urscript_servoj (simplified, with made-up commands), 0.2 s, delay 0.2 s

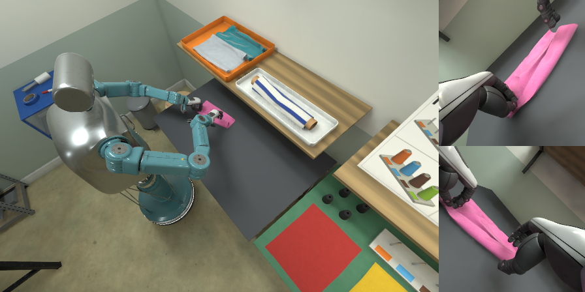R joints 68 38 -87 100 19 -50 66, 565 -111 67, 21 7 -98, 92 31 22, 46, tips 15 16 125, 21 77 126, 4 77 126. L joints 53 22 -70 90 15 -72 66, 545 79 15, 3 -1 -100, -100 1 -3, 0, tips 14 -49 121, 20 -56 125, 4 -54 124. Torso joints 302. Base. Camera 230 -808 1073, 21 47 -86, 79 -60 -13
right: servoj([1.1906, 0.6632, -1.5171, 1.7440, 0.3401, -0.8651, 1.1524])
right: rq_move(133)
right: set_thumb([0.015, 0.016, 0.125])
right: set_index([0.021, 0.077, 0.126])
right: set_middle([0.004, 0.077, 0.126])
left: servoj([0.9267, 0.3870, -1.2245, 1.5786, 0.2571, -1.2496, 1.1569])
left: rq_move(255)
left: set_thumb([0.014, -0.049, 0.121])
left: set_index([0.020, -0.056, 0.125])
left: set_middle([0.004, -0.054, 0.124])
set_torso([0.302])
set_base([0.000, 0.000, 0.0000])

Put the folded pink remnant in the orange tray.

right: servoj([1.2587, 0.6175, -1.5485, 1.5792, 0.5265, -0.7804, 1.0099])
left: servoj([0.9225, 0.3844, -1.2281, 1.5652, 0.2579, -1.2430, 1.1556])
left: set_thumb([0.019, -0.070, 0.110])
left: set_index([0.020, -0.036, 0.116])
left: set_middle([0.005, -0.047, 0.120])
